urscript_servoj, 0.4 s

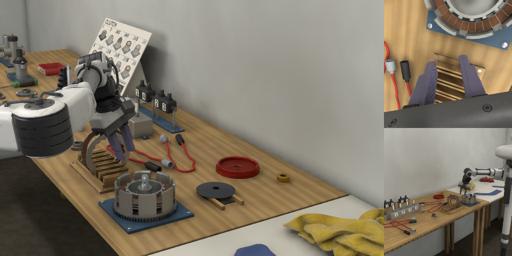R joints 44 94 -84 121 80 -87 -55, 702 124 118, 30 3 -95, -71 -66 -24, 31. Torso joints 652. Base. Camera 541 -1226 648, 22 92 -33, 97 -23 1
servoj([0.7755, 1.6331, -1.4721, 2.1132, 1.3905, -1.5204, -0.9588])
rq_move(184)
set_torso([0.652])
set_base([0.000, 0.000, 0.0000])

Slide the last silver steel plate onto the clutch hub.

servoj([0.8073, 1.4016, -1.3719, 1.9683, 1.8012, -1.4857, -0.8121])
set_torso([0.654])
